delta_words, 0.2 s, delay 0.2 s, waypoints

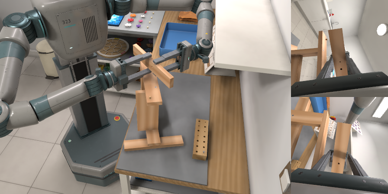R 4 647 850, 84 0 54, 0 -100 0, 72. L 40 647 821, -85 0 -53, 0 -100 0, 50. Base. Camera 1818, -1 71 71, 100 1 0

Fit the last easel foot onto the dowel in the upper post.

R right 0 close 37 L up 1 tipaway 0 close 10 B500500500
